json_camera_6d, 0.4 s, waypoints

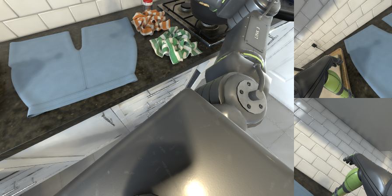R -105 -471 397, -45 -26 86, -37 -82 -44, 96, tips 15 -12 123, 21 106 124, 4 106 125, -13 107 122, -28 104 102. L -517 -54 278, 0 47 88, 64 68 -36, 96, tips 15 12 123, 21 -106 124, 4 -106 125, -13 -107 122, -28 -104 102. Base. Head -40 62. Camera 1257, 0 -47 -88
{"right": {"position": [-0.105, -0.471, 0.397], "rotation": [-0.815, 0.513, -0.268, -0.370, -0.818, -0.441], "gripper": 0.096, "thumb": [0.015, -0.012, 0.123], "index": [0.021, 0.106, 0.124], "middle": [0.004, 0.106, 0.125], "ring": [-0.013, 0.107, 0.122], "little": [-0.028, 0.104, 0.102]}, "left": {"position": [-0.517, -0.054, 0.278], "rotation": [0.765, -0.568, 0.303, 0.644, 0.675, -0.360], "gripper": 0.096, "thumb": [0.015, 0.012, 0.123], "index": [0.021, -0.106, 0.124], "middle": [0.004, -0.106, 0.125], "ring": [-0.013, -0.107, 0.122], "little": [-0.028, -0.104, 0.102]}, "base": [0.000, 0.000, 0.000], "head": [-0.699, 1.082]}

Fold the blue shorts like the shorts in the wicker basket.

{"right": {"position": [-0.105, -0.471, 0.396], "rotation": [-0.815, 0.514, -0.266, -0.371, -0.817, -0.441], "gripper": 0.096, "thumb": [0.015, -0.012, 0.123], "index": [0.021, 0.106, 0.124], "middle": [0.004, 0.106, 0.125], "ring": [-0.013, 0.107, 0.122], "little": [-0.028, 0.104, 0.102]}, "left": {"position": [-0.517, -0.053, 0.278], "rotation": [0.765, -0.569, 0.300, 0.644, 0.676, -0.359], "gripper": 0.096, "thumb": [0.015, 0.012, 0.123], "index": [0.021, -0.106, 0.124], "middle": [0.004, -0.106, 0.125], "ring": [-0.013, -0.107, 0.122], "little": [-0.028, -0.104, 0.102]}, "base": [0.014, 0.013, 0.206], "head": [-0.699, 1.082]}
